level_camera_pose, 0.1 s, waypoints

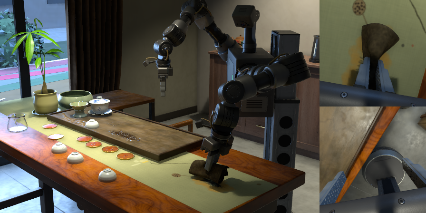R 13 484 2107, 0 100 0, 4 0 100, 110. L 172 609 1476, -21 95 23, 74 0 67, 13. Camera 651, 0 26 97, 100 1 0
R503621777500600500504500600110 L543652619479595523574500567013

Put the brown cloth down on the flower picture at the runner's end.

L544659617479595523574500568006
